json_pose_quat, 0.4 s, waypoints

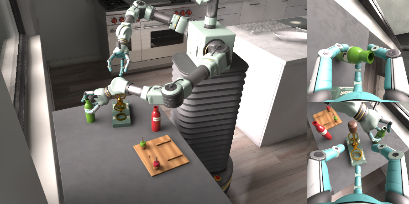R 546 41 230, 23 70 -67, 72 -59 -37, 74, tips 0 -45 147, 39 23 147, -39 23 146. L 728 155 103, 71 -34 -62, 56 -26 79, 53, tips 0 35 147, 30 -17 147, -29 -17 147. Base. Camera 623 1353 880, -17 -82 -55, -98 20 0
{"right": {"position": [0.546, 0.041, 0.230], "rotation": [0.314, -0.853, -0.327, -0.257], "gripper": 0.074, "thumb": [0.000, -0.045, 0.147], "index": [0.039, 0.023, 0.147], "middle": [-0.039, 0.023, 0.146]}, "left": {"position": [0.728, 0.155, 0.103], "rotation": [0.372, 0.759, 0.480, 0.233], "gripper": 0.053, "thumb": [0.000, 0.035, 0.147], "index": [0.030, -0.017, 0.147], "middle": [-0.029, -0.017, 0.147]}, "base": [0.000, 0.000, 0.000]}

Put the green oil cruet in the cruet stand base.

{"right": {"rotation": [0.314, -0.853, -0.329, -0.258], "thumb": [0.000, -0.046, 0.147], "index": [0.039, 0.022, 0.146], "middle": [-0.038, 0.022, 0.146]}, "left": {"position": [0.728, 0.155, 0.102], "rotation": [0.370, 0.763, 0.476, 0.234], "gripper": 0.017, "thumb": [0.000, 0.019, 0.141], "index": [0.009, -0.005, 0.138], "middle": [-0.009, -0.005, 0.138]}, "base": [0.000, 0.000, 0.001]}
